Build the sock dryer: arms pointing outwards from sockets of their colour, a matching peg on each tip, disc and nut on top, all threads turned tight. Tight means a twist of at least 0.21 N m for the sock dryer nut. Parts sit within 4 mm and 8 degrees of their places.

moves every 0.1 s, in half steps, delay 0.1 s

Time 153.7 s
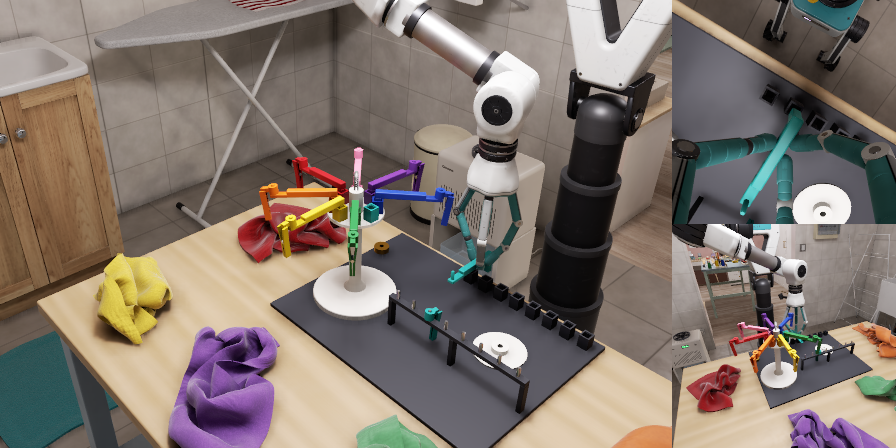C533 R566675500499600498567500426013t500486699i510507698m490507699e511561563

R491356513500458500500e490402549
R483354507500434500500
R470356498500418498500m501494499
R453366487500404498500
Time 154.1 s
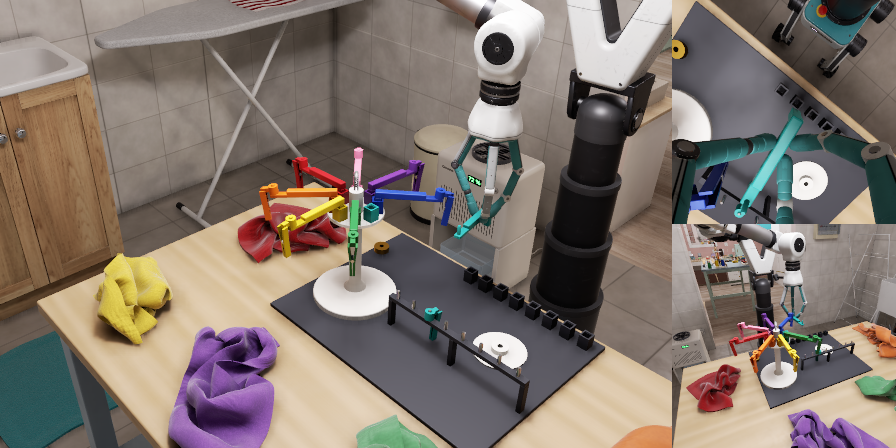C533 R564653502499600498580499440013t500486699i510506698m490507699e510549569

R434382475500396500500
R412406466498392500500i500494499e491478547
R395434460498392500500e489498537
R379468459496394500500e486520531
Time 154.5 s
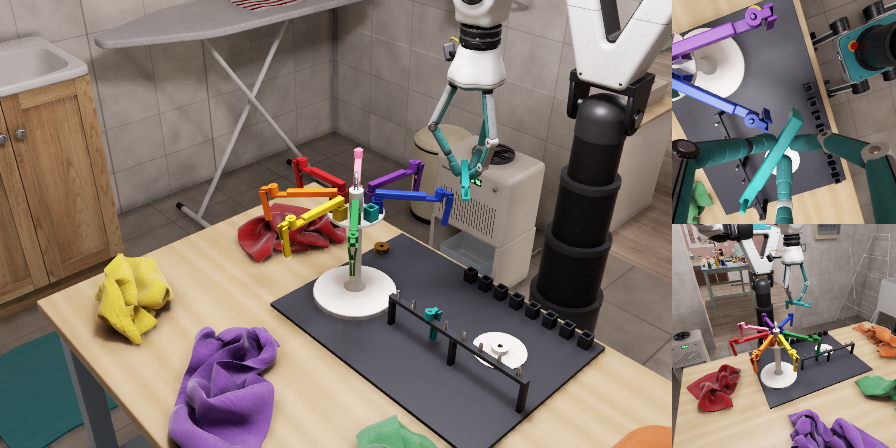C533 R553633498501600497600499495013t500486699i510506698m490506699e508540578

R374498463496402500500e484536523
R386520472496418502500e485542519
R405532481496436502500e487540515
R434536491496458504500e491530509
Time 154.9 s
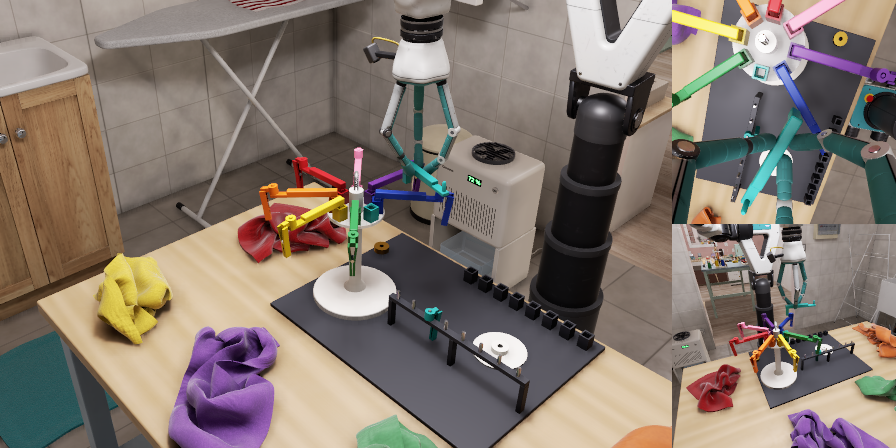C533 R533630492504600496587498550013t500485699i510506698m490506699e506545582

R458534497498474502500e494524506
R480522499e496516504
R494510500500496502500
hold
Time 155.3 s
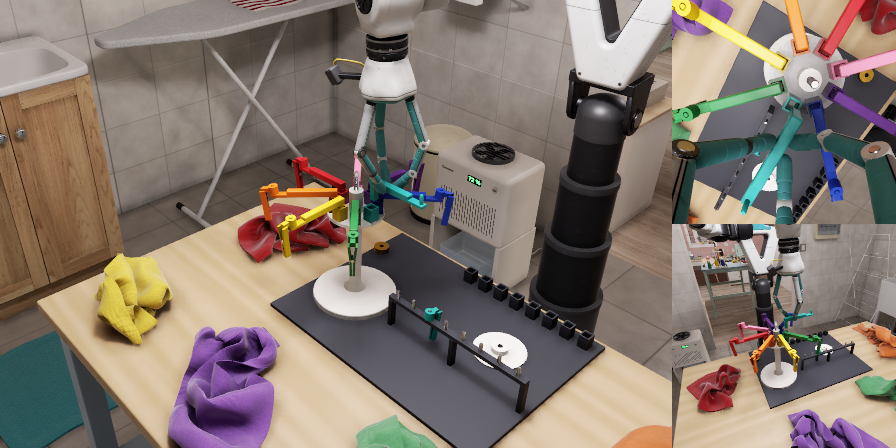C533 R523636490505600496575499566013t500485699i510506698m490506699e505549583

R504498500
hold
hold
R504504500496502504500
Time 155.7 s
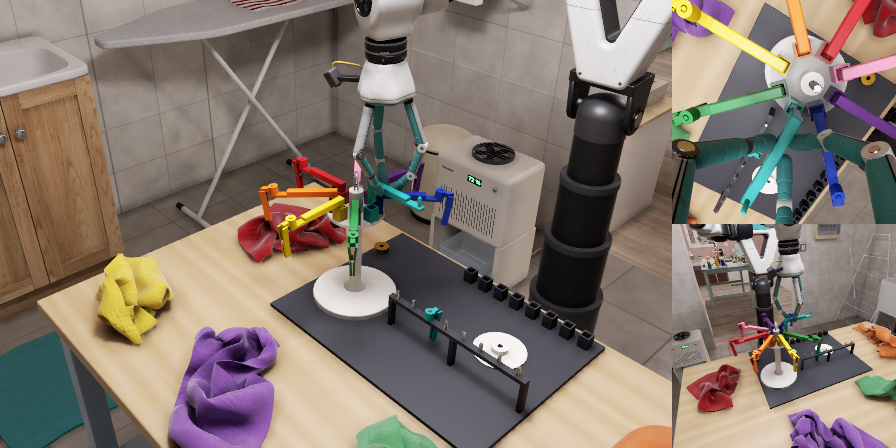C533 R523637490504600496575500566013t500485699i510506698m490506699e505549583

R506512502494504506500
R506516504
R504518502
R502520500
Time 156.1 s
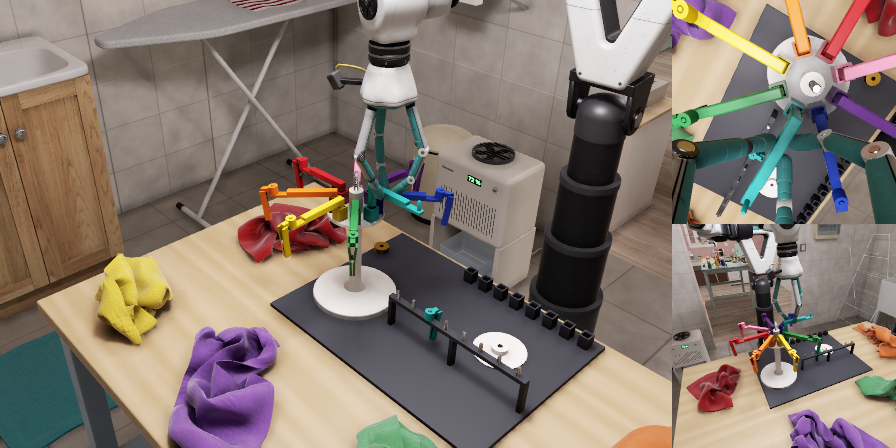C533 R523639491502600493576503565013t500485699i510506698m490506699e505550584

R504522500
R504524500
R504526500
R504518500
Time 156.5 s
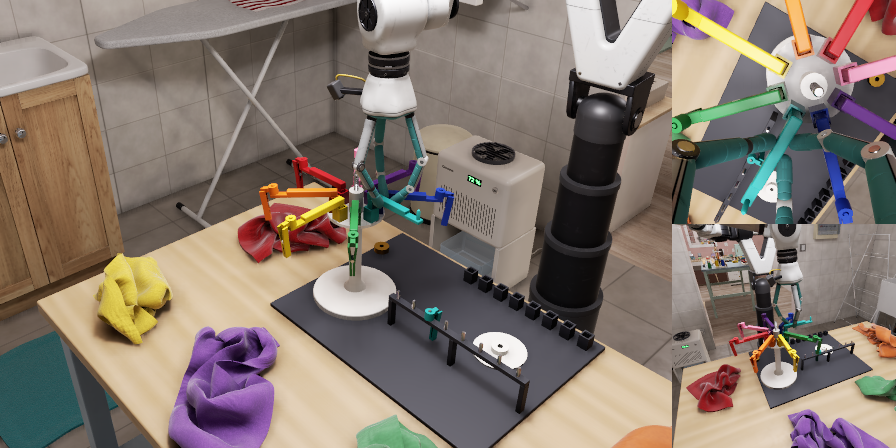C533 R523643491502600493576503565013t500485699i510506698m490506699e504552584

hold
hold
hold
Rt500506498i500497500m501496499
R504494498t500502500i500499500m500499500
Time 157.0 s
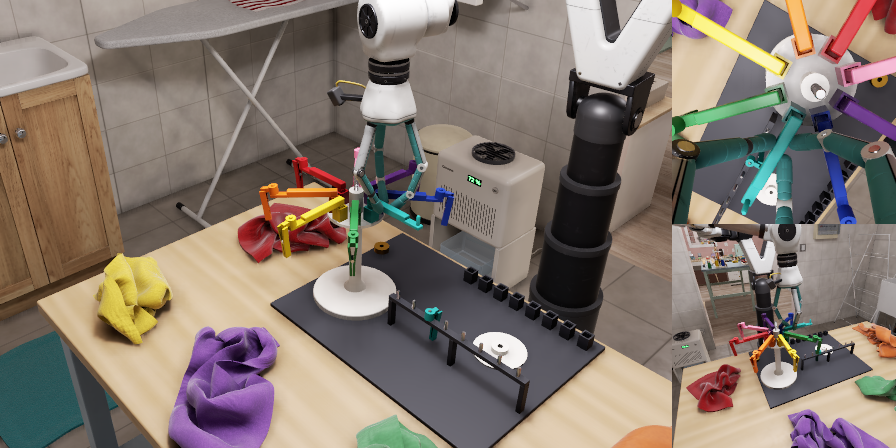C533 R523645491502600493576503565013t500485699i510506698m490506699e504553584

R506488496t500499500i501500500m499500500
R508480495t500499500i501501500m498501500
R511468491t500498500i502501500
R517458485t500498500i503501500m497501500
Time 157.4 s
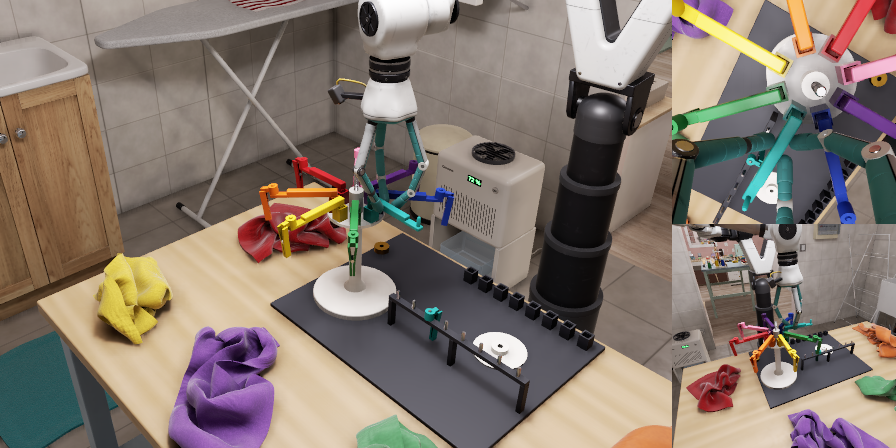C533 R523643490502600493576503565016t500483700i511507699m489507699e504552583

R535452464t500495500i505503500m494503500e512476469
R556454442t500491500i509505501m490505501e522472441
R586480422i508505501e532484410
R602514413502500502500e540502395
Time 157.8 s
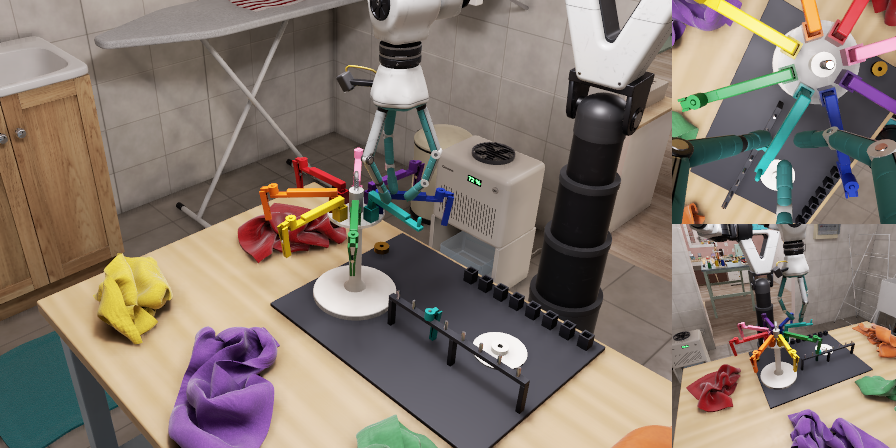C533 R528637485502600493576503565028t500478700i517510699m483510699e506549578

R598560419506500506500i503502500m497501500e546524383
R577598427509498511500
R546626445511498513500
R519636459511498515500
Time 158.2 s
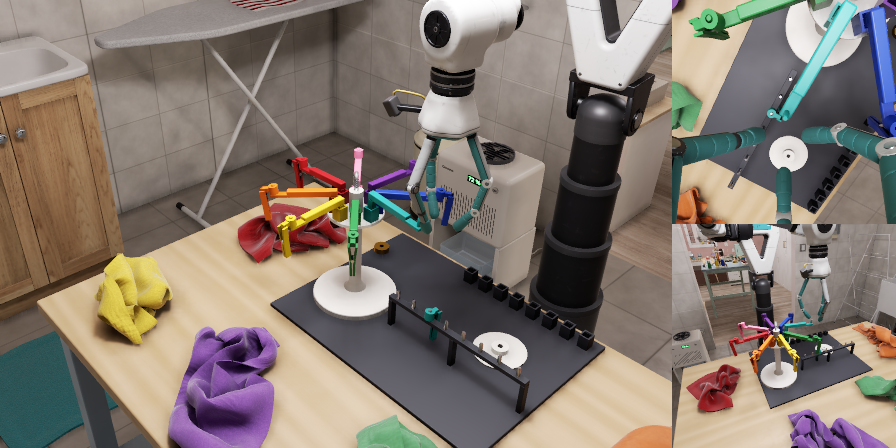C533 R544647470498600497576503565040t500473700i523513699m477513700e517554554

R494628475507498511500e530570446
R483608487503498508500e518560467
R478582494e509544487
R482560499500500502500
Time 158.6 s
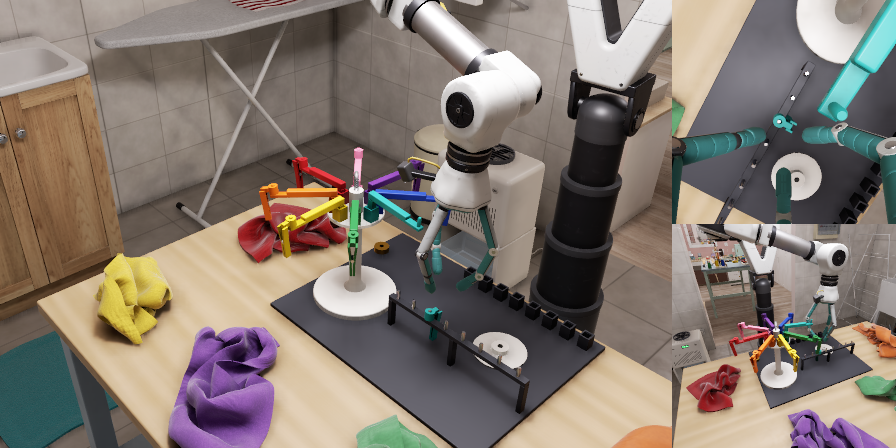C533 R543668466492600502575504566041t500473700i523513699m477513700e521565546

R490536501
R496516500
hold
hold
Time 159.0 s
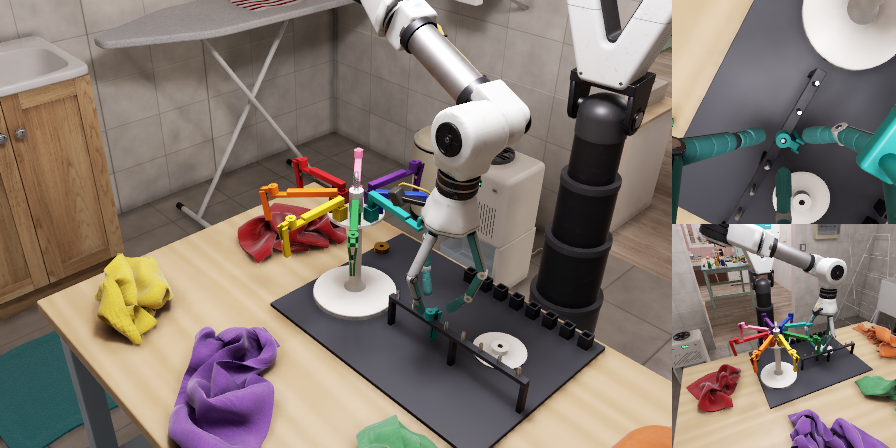C533 R540675466492600502575505566041t500473700i523513699m477513700e521568546

hold
R502510500t500506500i496497500m505497500
R500522500t500512500i491494500m510495500
R500530500t500513500i490494500m511494500
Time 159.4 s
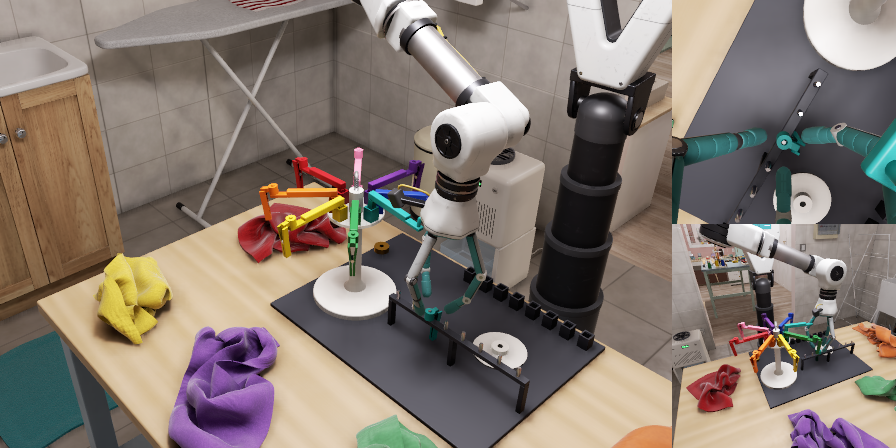C533 R540676466492600502575505566035t500477700i521512699m479512700e521568546

R500528500t500506500i496498500m505498500
R502518500t500503500i496498500m504498500
Rt500504499i496498499m504498499
Rt500507498i493496498m507496498
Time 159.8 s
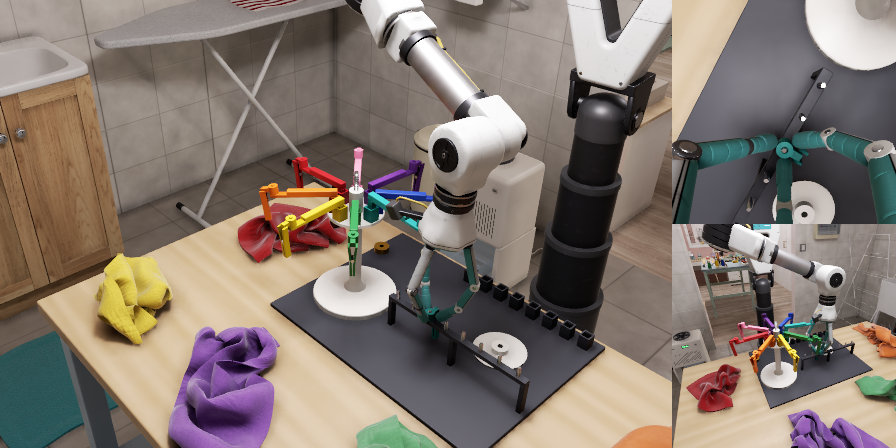C533 R540680466492600502575505566016t500487700i513507699m488507700e522571545

Rt500501500i498499500m500499500
R504494500
R504488500t500499500
R502476500i498499500
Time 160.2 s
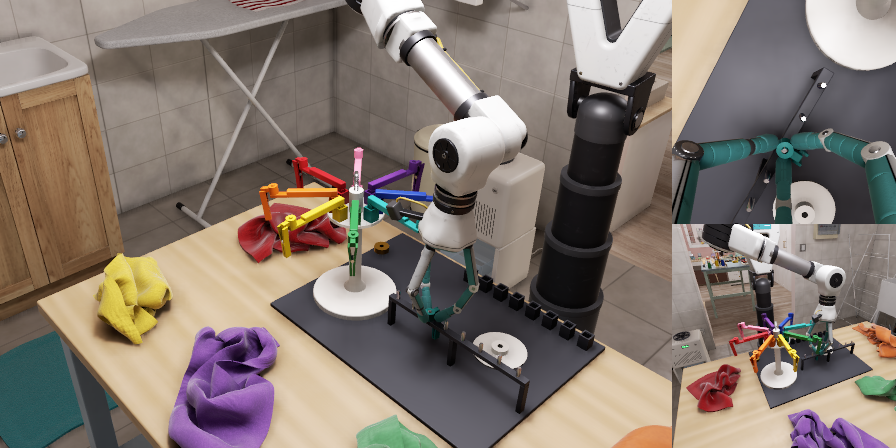C533 R540680466492600502575505566014t500487700i512507700m489506700e522571545

R504464502500502500500m501500500
R512442505498520500500i498499500
R522420508498544498500t500501500
R526402506496572496500
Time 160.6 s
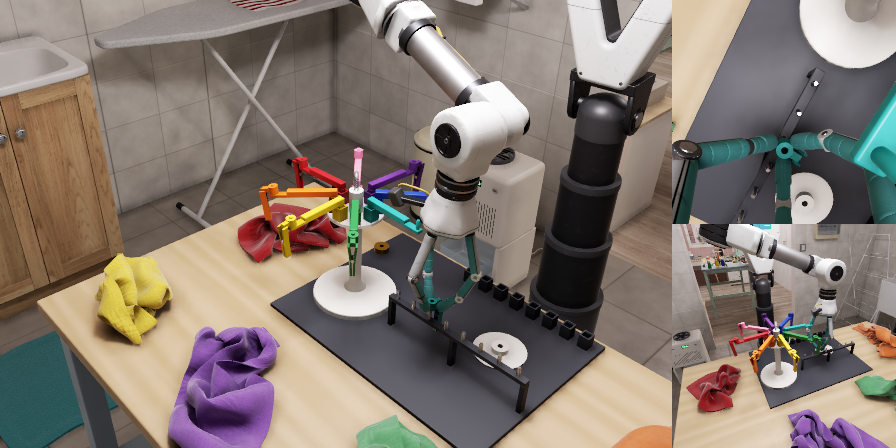C533 R541671466492600502581505558014t500487700i512507700m488506700e520567547

R526392504496594496500i497498499e495442510
R520394501498608496500t500502499e499438508
R512396501500612496500e501440508
R496400504500614496500e499442512
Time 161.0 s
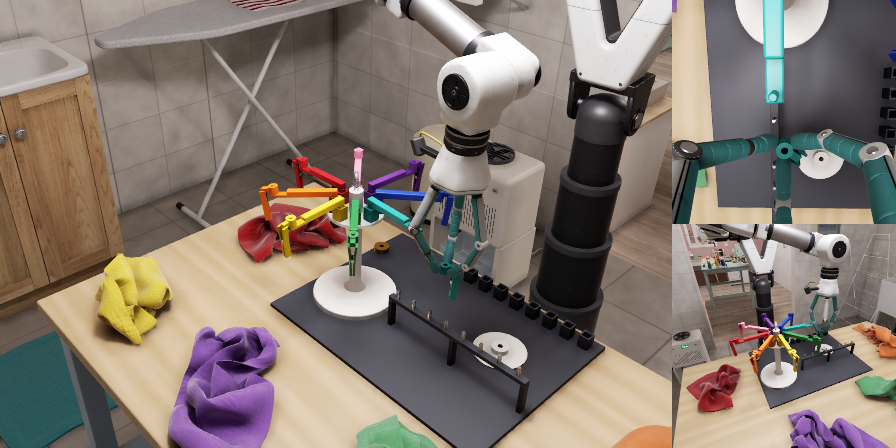C533 R544654467496600503600503503013t500487699i511507700m488506700e520556549

R481406511502614496500m502500500e494446522
R464414522502608496500m502500499e485454535
R456424533504598496500i497498498m503500499e481460545
R457442539504576498500e479470547
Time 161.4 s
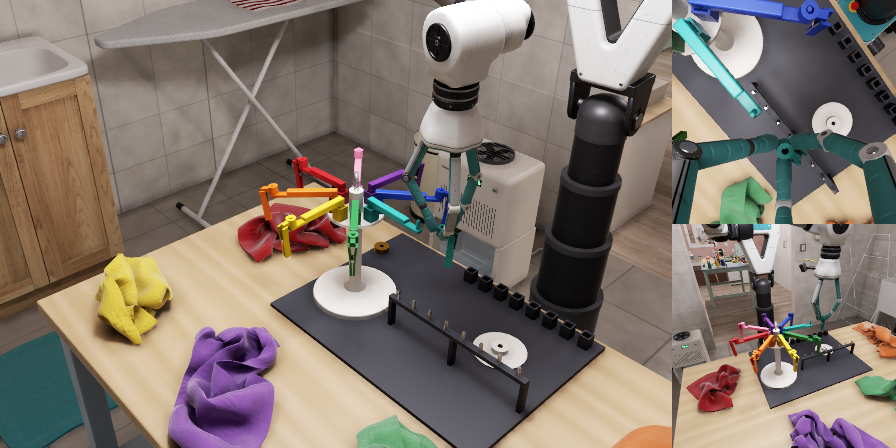C533 R540639470502600505582501443013t500487699i511507700m489506700e518548554

R467458538502552498500e481476541
R482476527502528500500t500501500i497497499
R493488514
hold
